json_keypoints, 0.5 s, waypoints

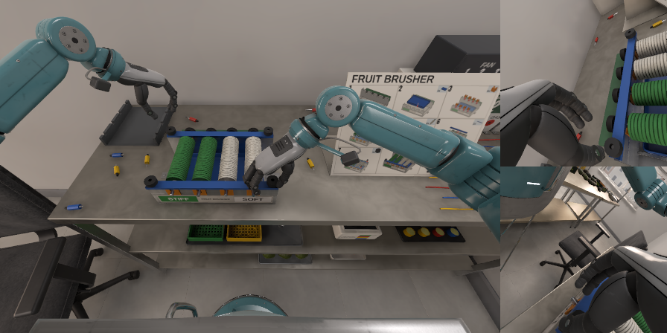R 389 -41 974, -3 9 -100, -29 95 9, 43, tips 17 14 125, 23 72 125, 6 72 125. L 601 243 1035, 1 0 -100, -70 71 -1, 36, tips 15 -21 124, 24 -72 125, 7 -72 125. Base. Head 0 52. Camera 143 -1 1359, 62 0 -78, 0 -100 0
{"right": {"points": [392.4, -51.9, 1093.5, 398.3, -71.0, 971.1, 380.0, -11.2, 977.0], "thumb": [16.5, 14.4, 124.9], "index": [23.4, 72.1, 125.2], "middle": [6.4, 72.2, 125.3]}, "left": {"points": [600.2, 243.7, 1154.9, 581.3, 263.5, 1034.8, 620.7, 223.3, 1035.1], "thumb": [15.4, -21.0, 124.4], "index": [23.8, -72.4, 125.3], "middle": [6.6, -72.3, 125.2]}, "base": [0.0, 0.0, 0.000], "head": [-0.002, 0.901]}

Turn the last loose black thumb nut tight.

{"right": {"points": [412.0, -29.6, 1094.3, 415.8, -40.5, 972.0, 400.6, 8.7, 978.2], "thumb": [12.8, 25.7, 123.7], "index": [23.4, 72.2, 125.2], "middle": [6.4, 72.0, 125.2]}, "left": {"points": [600.2, 244.8, 1154.4, 581.2, 264.5, 1034.2, 620.7, 224.3, 1034.6], "thumb": [15.6, -21.2, 124.4], "index": [23.8, -72.5, 125.3], "middle": [6.6, -72.2, 125.3]}, "base": [0.1, 0.1, 0.000]}
